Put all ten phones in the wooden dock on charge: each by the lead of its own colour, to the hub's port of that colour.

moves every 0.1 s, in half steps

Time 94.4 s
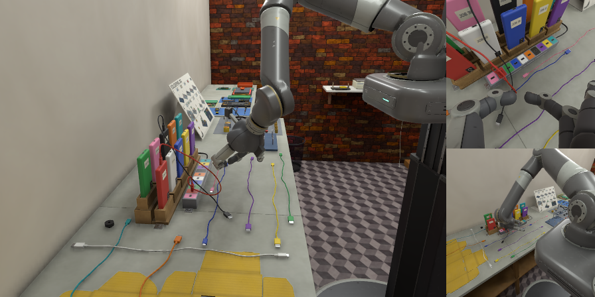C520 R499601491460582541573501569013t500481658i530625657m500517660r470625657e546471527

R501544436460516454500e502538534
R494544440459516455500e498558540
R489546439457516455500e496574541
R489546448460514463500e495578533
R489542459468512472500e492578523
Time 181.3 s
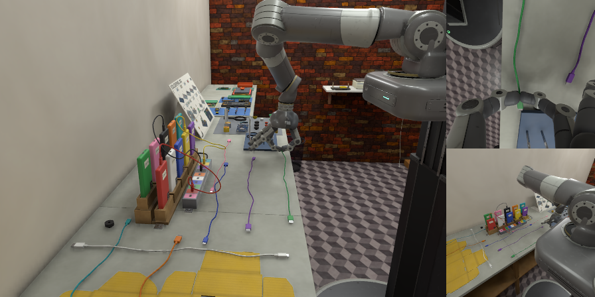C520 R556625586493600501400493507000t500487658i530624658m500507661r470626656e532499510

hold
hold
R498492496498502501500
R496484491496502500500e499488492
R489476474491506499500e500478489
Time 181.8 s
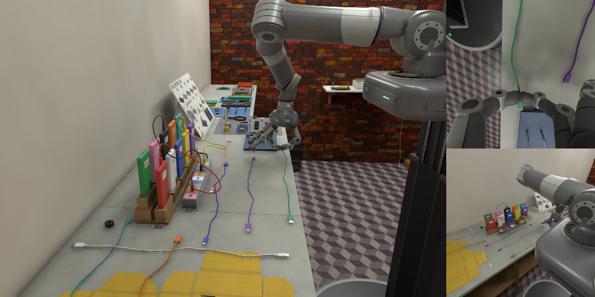C520 R556622584494600498401494509000t500487658i530621660m500507661r470626655e532498509

R479468452483510501500e503464492
R469464428473516503500
R463464409467520503500
R459462400463522505500
R455462395461524506500e518440507
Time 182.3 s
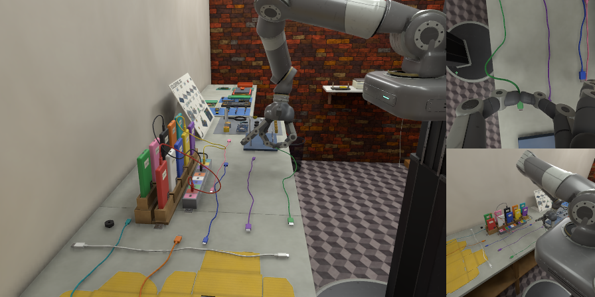C520 R546612561487596473404495528000t500487658i530621660m500507661r470626655e534483508

R453462396460526509500e520446511
R450462395461526510500e522448516
R447462397461528515500e525448522
R445462397461528517500e526452524
R441460399463530516500e527456523
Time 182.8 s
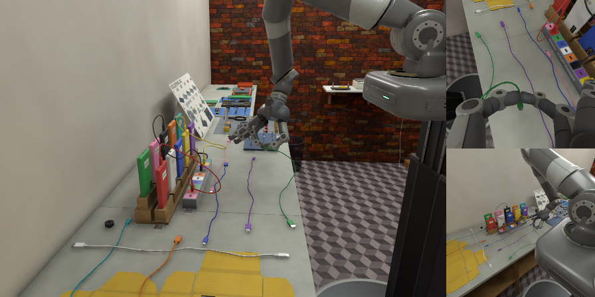C520 R531601532467579448415499552000t500487658i530621660m500507661r470626655e540469510

R438460402464530518500e525462522
R435460404467532521500e524466520
R430458408470534522500e522470516
R425456412471536523500e519476514
R420456417474538524500e514484512
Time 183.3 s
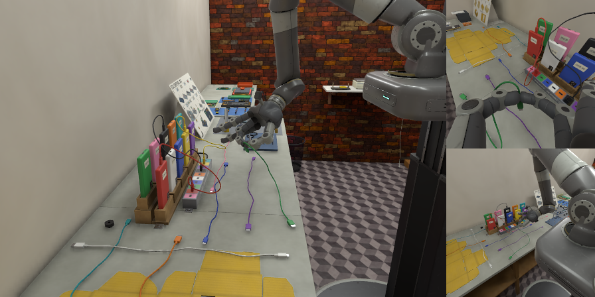C520 R511589507437554445435503576000t500487658i530621660m500507661r470626655e546459513

R417456423475538524500e509488507
R412456427479538522500e505494502
R406456434482540523500e500498496
R405456441484540522500e493504490
R401456447488540523500e489508481
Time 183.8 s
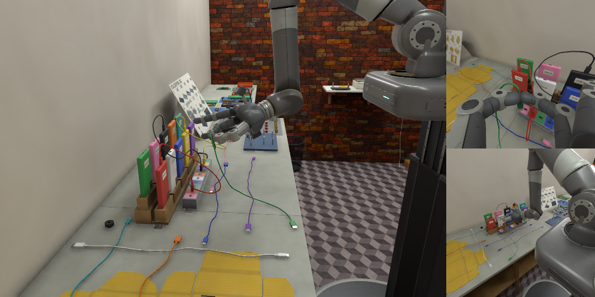C520 R485577489412531465465507593000t500487658i530621660m500507661r470626655e547457511

R398456450490542522500e485512470
R396458456492542521500
R392456457492542521500
R393458463493542518500e476524454
R396464466496542515500e474530446
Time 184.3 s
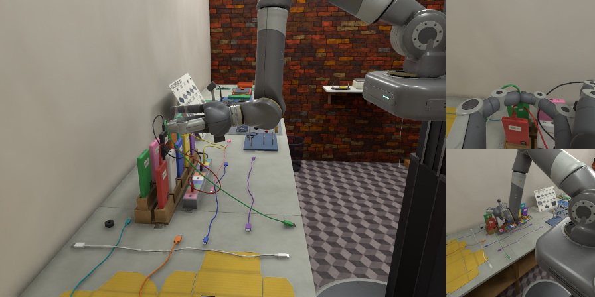C520 R456564478401512499501511599000t500487658i530621660m500507661r470626655e542461501

R412482473497534514500e473540457
R431502482498526510500e473548464
R455520491498516505500
R474532496499508503500
R487530501
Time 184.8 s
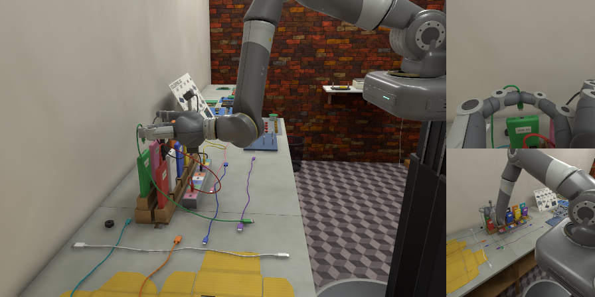C520 R442567475401505516517514598000t500487658i530621660m500507661r470626655e536472493

R493520503
R499510503
hold
R500500500
hold
hold
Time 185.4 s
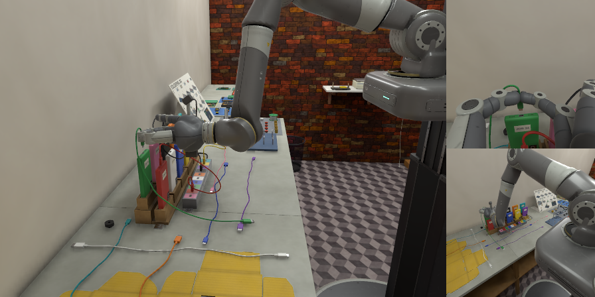C520 R441569475401505516517514598000t500487658i530621660m500507661r470626655e535475493

hold
R500502500
R500506500501500502500
R502510499
R502512499
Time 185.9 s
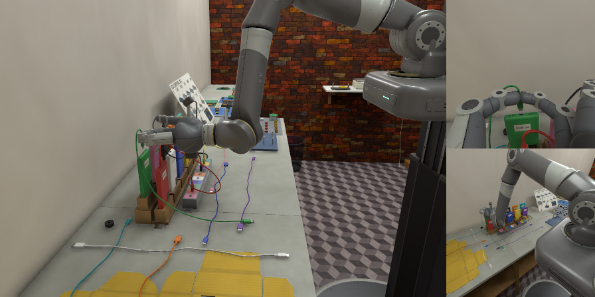C520 R441570475401504516517513598000t500487658i530621660m500507661r470626655e534476493

R503510501500498500500
R501510502
R498510501
R497508499499500503500
R497506499
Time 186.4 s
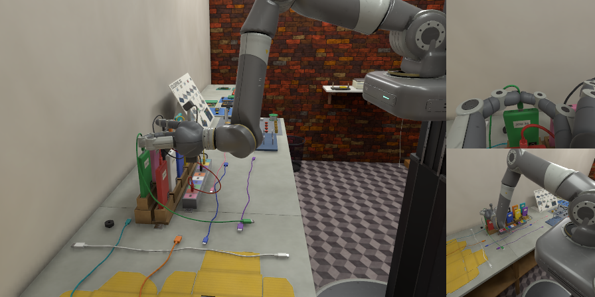C520 R441573475401504515516514598000t500487658i530621660m500507661r470626655e533479493

R498508501500500500500
R500510500
R500512500
R500516500
R501518502i500505496
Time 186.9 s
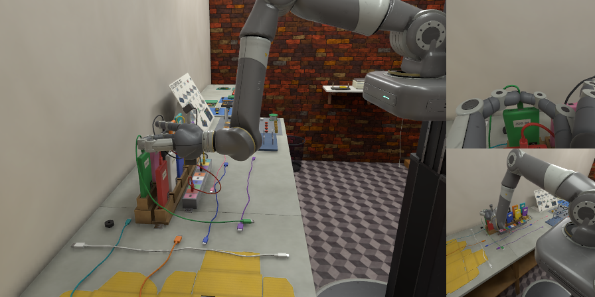C520 R441575475401503515516513598000t500487658i530621660m500507661r470626655e533481493

R501518502
R500518500
R501520502
hold
R500502500499500498500
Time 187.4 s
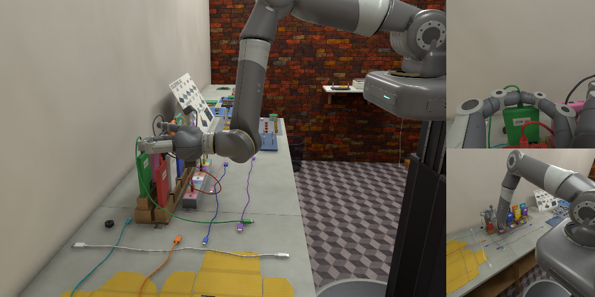C520 R440575475401502515515514598000t500487658i530626656m500507661r470626655e532482493

hold
hold
hold
hold
hold
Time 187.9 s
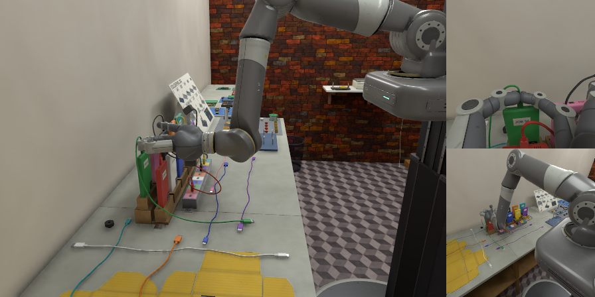C520 R441575475401503515515514598000t500487658i530626656m500507661r470626655e532482493

R501502502t500495500i500499501m500509499r500498501
R503502501t500493500m500512499
Rt500492500m500514499r500499501
Rt500495500m500508500
Rt500499500m500501500
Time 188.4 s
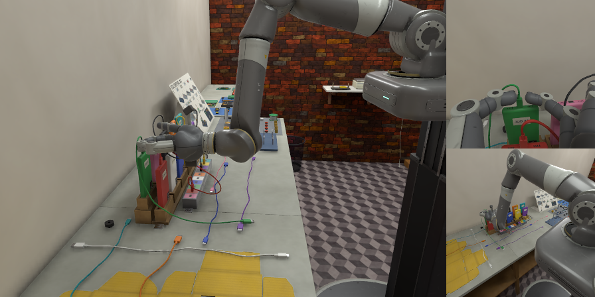C520 R441576475401503515515514598015t500480658i530625657m500519659r470625656e532482493

hold
Rm500497501
R501498502
R504496500
R513494499
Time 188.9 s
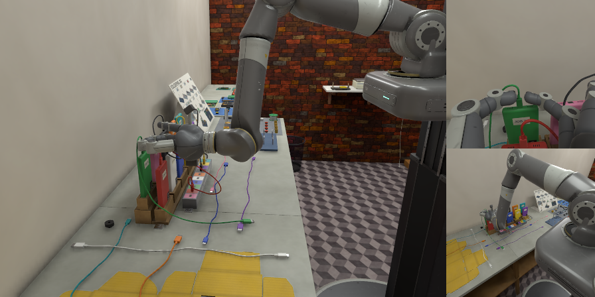C520 R442575475401503515515514598012t500481657i530625657m500517660r470625657e533481494

R526492495501500497500
R543488494500500496500
R560488492501498491500
R574492490505496481500
R584502488505496467500
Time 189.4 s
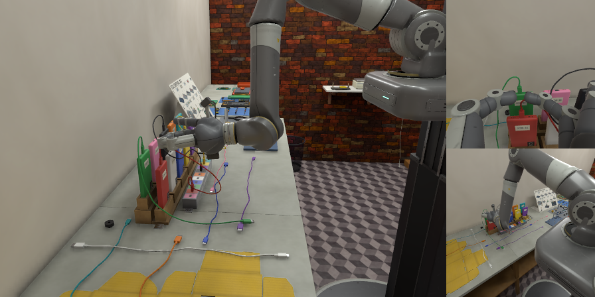C520 R457573473402515513515510598012t500481658i530625657m500517660r470625657e536472495

R588514488508496453500
R590524487509494444500
R590530487509494440500
R590534485511496439500
R587538484512498438500
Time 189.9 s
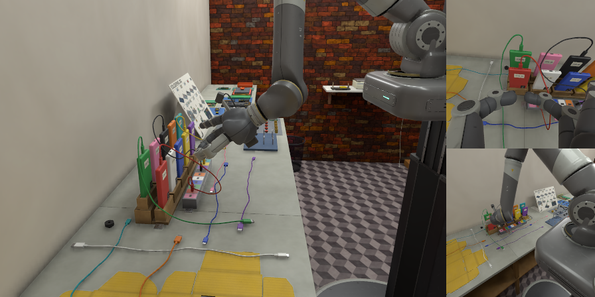C520 R482582470422561513512493599012t500481658i530625657m500517660r470625657e549448490

R582538484511498439500
R572536484509498444500
R564538486506498447500
R552538484504496455500
R540538487503494462500
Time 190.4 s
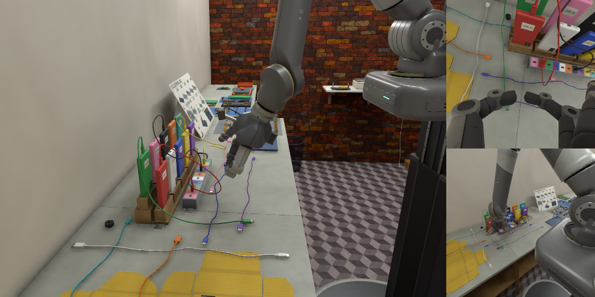C520 R501593466456588517503483598012t500481658i530625657m500517660r470625657e557440480

R534536488504494463500
R532542488504494463500e475526502
R529556485501488462500e450552550
R523568488499484461500e437572571
R518570490498482466500
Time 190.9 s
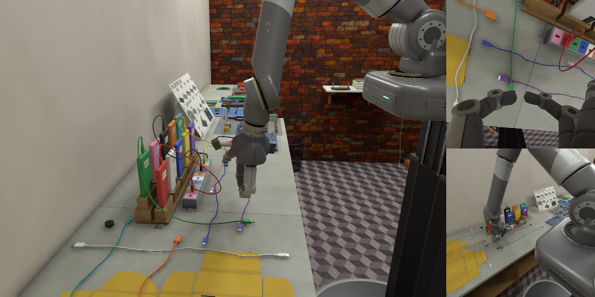C520 R509608463487598516487482598012t500481658i530625657m500517660r470625657e548450485

R510568489496484471500
R505552491497488482500
R501532497497494493500
R500514500499498498500
hold
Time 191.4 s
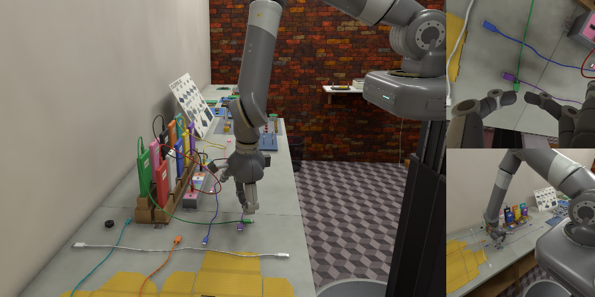C520 R510618461498599514477486596012t500481658i530625657m500517660r470625657e539463492

hold
hold
hold
hold
R503512501497500499500t500495501m500505500
R507524501493500499500
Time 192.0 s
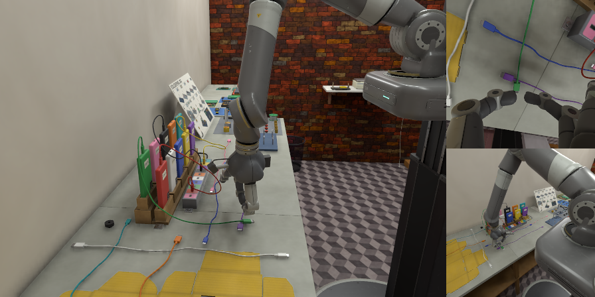C520 R511619461498599513477487596013t500480658i530625657m500517660r470625657e539464492

R510538502491500499500t500496500
R512546502491500499500
R508540499493500499500
R504530498496500500500
R500520500
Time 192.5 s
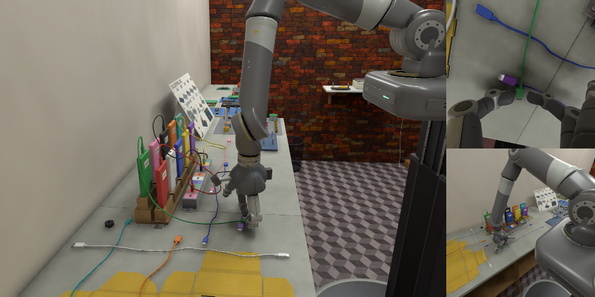C520 R513629461499600506477493597021t500477658i530625657m500521660r470625657e536472494

R500512500
hold
hold
R502500499
hold
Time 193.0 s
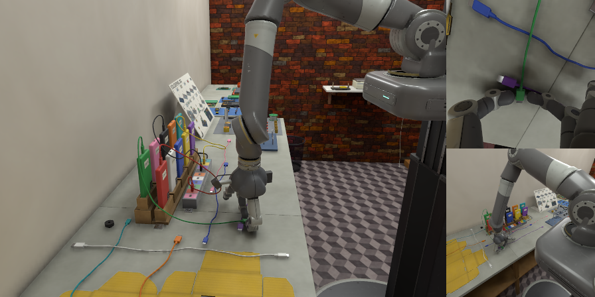C520 R513631461498600506477494597021t500477657i530625657m500521660r470625657e535473494

Rt500505501m500495500
hold
R501500502t500505500m500495499
R507498501t500504500m500494500
R513494501t500499499m500499499
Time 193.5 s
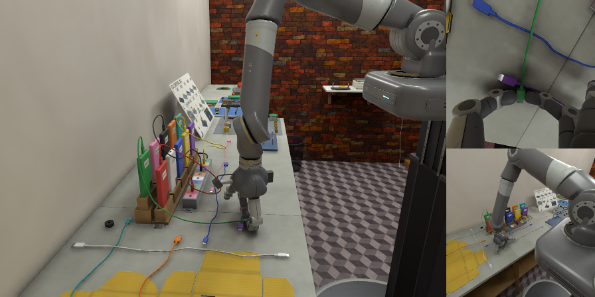C520 R514630461499600506477494597012t500481658i530625657m500517661r470625657e536472494

R519490498t500501499i500497502m500496498r500497502
R522490499t500503497i500493506m500493495r500493506
R526496500t500505497i500493506m500491495r500493506
R526504500502500499500i500492506r500492506
R522506499t500505498i500492506m500492497r500492506
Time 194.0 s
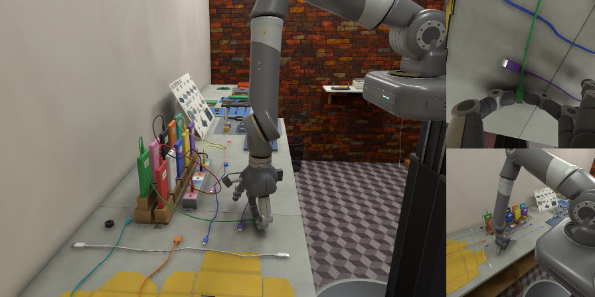C520 R520630461499600507477493597010t500481657i530616664m500515659r470616664e537469490

R516506497i500492506r500492506
R509504501t500506497i500492505r500492505
Ri500492505m500492496r500492505
Ri500492505r500492505
Ri500492505m500491496r500492505
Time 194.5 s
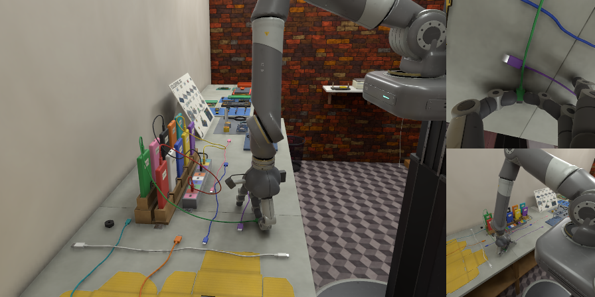C520 R522630461499600507477493597010t500481657i530606671m500515659r470605671e537469488

Rt500504498i500495503m500493497r500495503
Rt500501499i500499500m500498499r500500499
R501498497498500501500t500499500i500502498m500501500r500502498
Rt500498500i500503498m500502500r500503498
R500498500t500497500m500503500
R501496502t500496500m500504499
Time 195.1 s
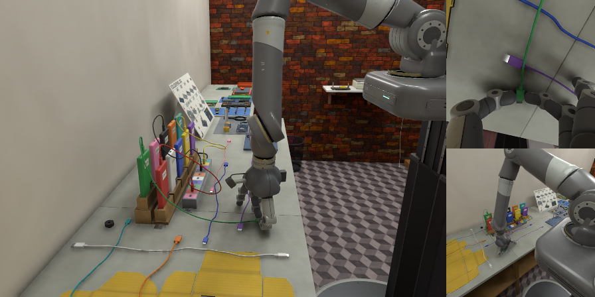C520 R522630461498600507477493597014t500480658i530606670m500517660r470606670e537468488

R500490500
R500482500i500509494m500503500r500509494
R500476500i500513491r500513491
R501484502i500514490r500513491
Ri500510492m500501501r500510492
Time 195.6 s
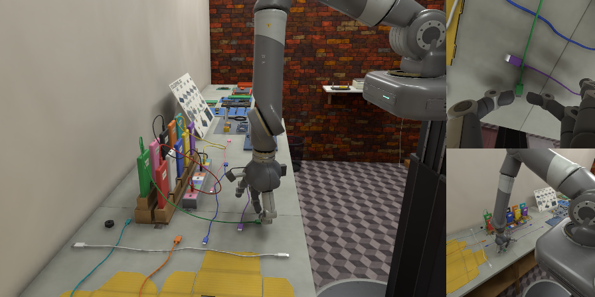C520 R522625461498600507477493597020t500477657i530618663m500520659r470618663e539465490

R500500500i500506495r500506495
Ri500504497r500504496
R500498500t500505500m500496500r500503498
R496486500t500502500m500497499r500501499
R491472499t500503500m500497500r500501499
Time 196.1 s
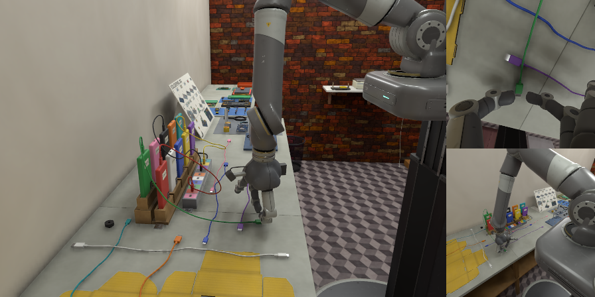C520 R521624461498600507477493597017t500479657i530625657m500519660r470625657e539464490

R488466498m500498499r500499501
R488468498t500503499i500497503m500495498r500496504
R493482499t500499500i500500499m500499500r500501500
R498494501t500502499i500499501m500496499r500497502
Rt500500501i500502498m500500501r500502498
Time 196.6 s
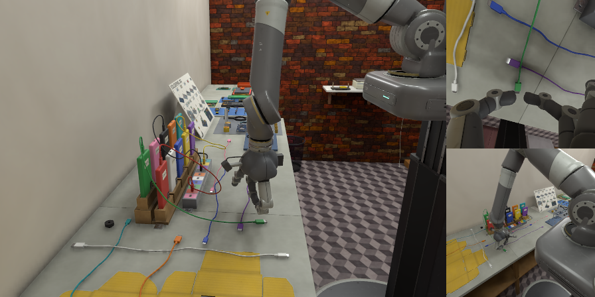C520 R519618461498600507477493597012t500480657i530623658m500516659r470622659e541460494

Rt500503499i500498502m500496499r500499500
R500502500t500501500i500500499m500502501r500505496
R495514498t500501500i500502498
R489526496t500500501r500505496
R487538495500502500500i500503497r500505496
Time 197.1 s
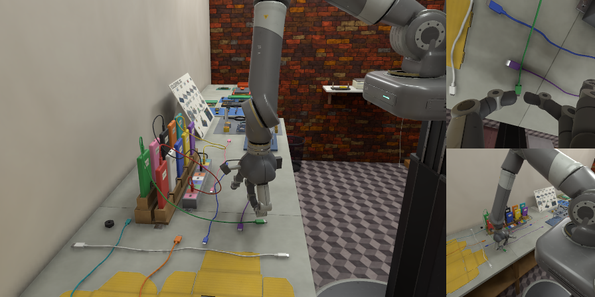C520 R518621460498600507477493597011t500481657i530621660m500516660r470622659e540463493

R488546497i500505496r500503497
R491542499
R496530500
R499520498i500503497r500503497
R500514500
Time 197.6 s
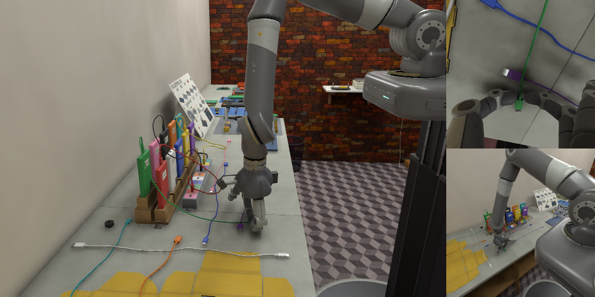C520 R516631459499600507478493597012t500481658i530623658m500516660r470622659e536471490

hold
R499504503502500499500t500499501i500503497
hold
hold
Rt500502502i500503497m500496501r500503497
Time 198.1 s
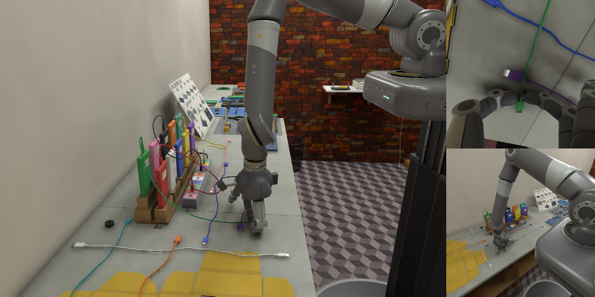C520 R516631459499600507478493597011t500482657i530622659m500516660r470622659e536472490

Rt500503501
Rt500504501m500495500
Ri500503497m500494500r500503497
Rt500503501m500495500
Rt500503501m500495500
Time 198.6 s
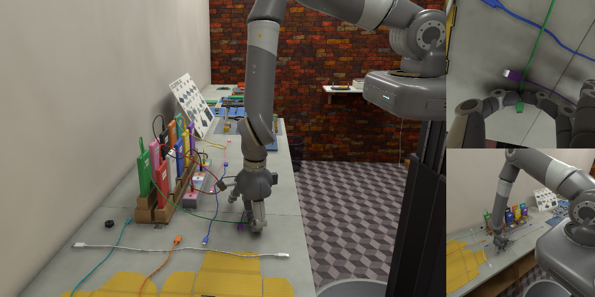C520 R516631459499600507478493597001t500486657i530621660m500510660r470621660e536472490

Rt500503501m500499500
Rt500503498i500502498m500491495r500502498
Rt500508495i500499501m500483489r500499501
Rt500512492i500495504m500477484r500495504
Ri500493506m500478485r500493506
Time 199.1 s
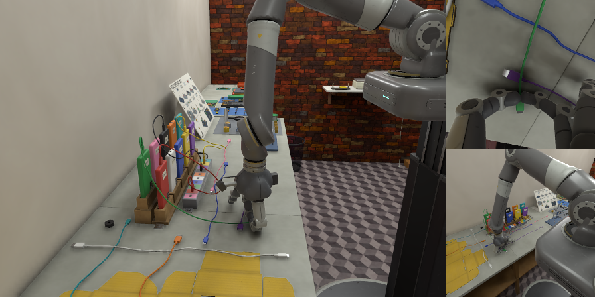C520 R516631459499600507478493597000t500487656i530619662m500508660r470619662e535472490

Rt500511494i500492506m500480487r500492506
Rt500509496m500484490
Rt500507497m500488493
Rt500505498i500501499m500491495r500501499
Rt500503499i500504497m500494497r500504497
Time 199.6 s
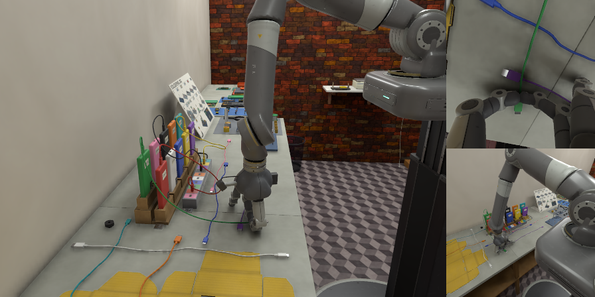C520 R516631460499600507478492597000t500487657i530610669m500507659r470610669e536472490

Rt500502499i500506495m500496498r500506495
Ri500508494r500508494
R502500499
R500492500
R500482500i500505496r500505496
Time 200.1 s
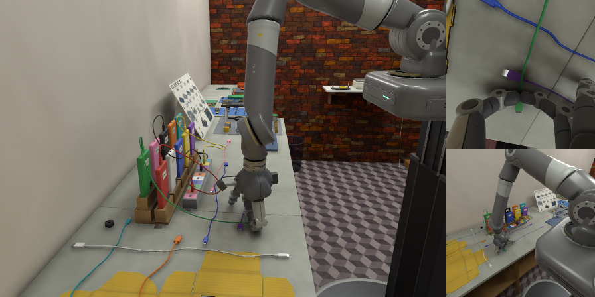C520 R516631460499600507478493597000t500487657i530616664m500507660r470617664e536471490

R500474500
R503474501t500503499i500501499r500501499
R500478500r500499500
R500486500r500499501
Ri500500499m500494497
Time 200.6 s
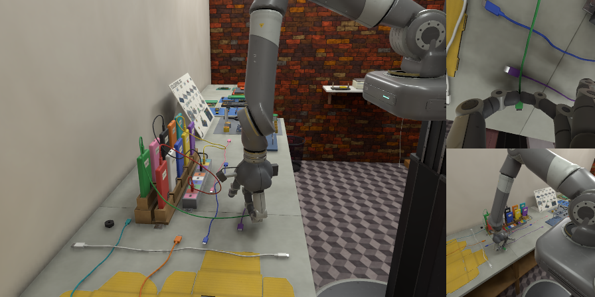C520 R516625460499600507478493597000t500487658i530615665m500508660r470615665e538467492

Rt500504498i500500499m500493496r500501499
Ri500499500r500499501
Ri500501499m500492495r500497502
Ri500502498m500493496r500496503
Rt500515494i500505496m500494497r500507494
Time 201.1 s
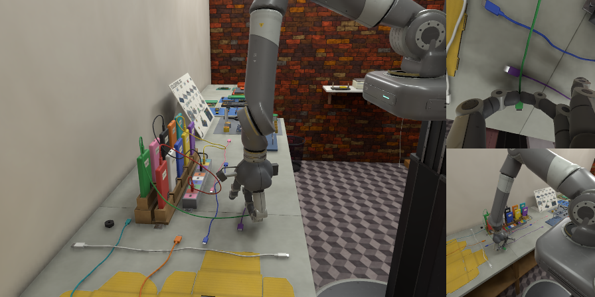C520 R516625460499600507478493597000t500487658i530609670m500507660r470614666e538467492

Rt500516493i500505496
Ri500505496
Rt500512492m500490495r500508493
hold
Ri500505496m500488494
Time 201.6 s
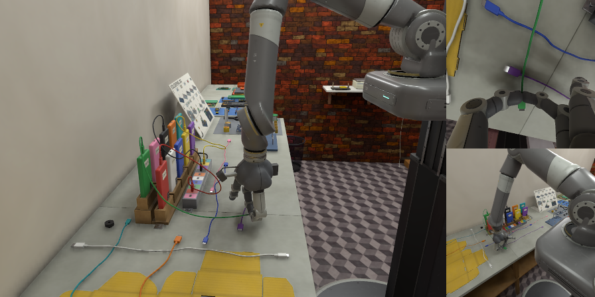C520 R516625460499600507478493597000t500492659i530607671m500511661r470625657e538467492

hold
hold
hold
hold
hold
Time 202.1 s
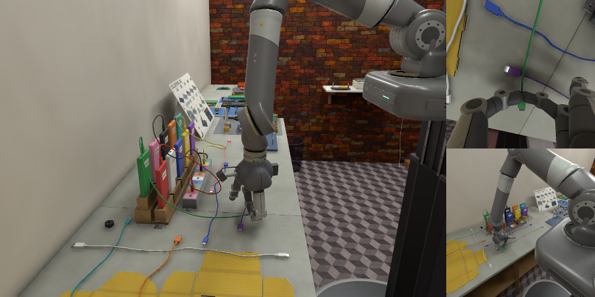C520 R516625460499600507478493597000t500492659i530607671m500511661r470626656e538467492

hold
hold
hold
hold
hold
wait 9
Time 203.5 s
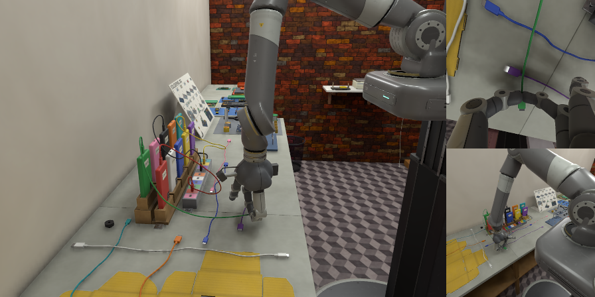C520 R516625460499600507478493597000t500492659i530607671m500511661r470626656e538467492

hold
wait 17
R498492501501500502500
R496484506502502506500
R493472518507504512500
R487464530513504520500
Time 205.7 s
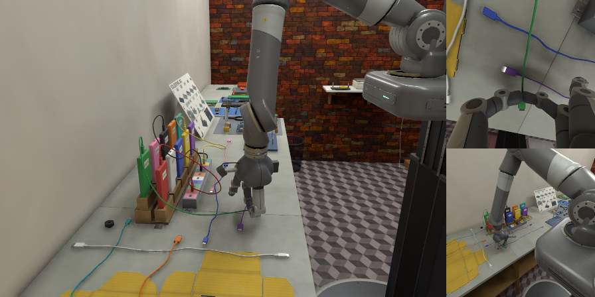C520 R515621462494599510480489597000t500492659i530607671m500511661r470626656e540462489

R483460540518504527500
R481460547522504530500e532458434
R478462551521504533500e522474464
R471466554518504536500e506490504
R467468554515502539500e495502519
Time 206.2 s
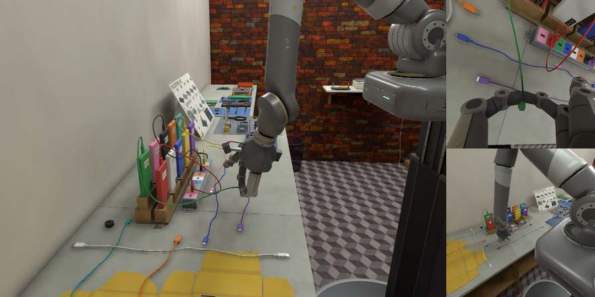C520 R508610475467591527490468594000t500492659i530607671m500511661r470626656e546452477

R465472556513500545500e485514537
R460474559506498550500e479528546
R454478559498496555500e473544553
R453488553491494556500e463564562
R454496546485494556500
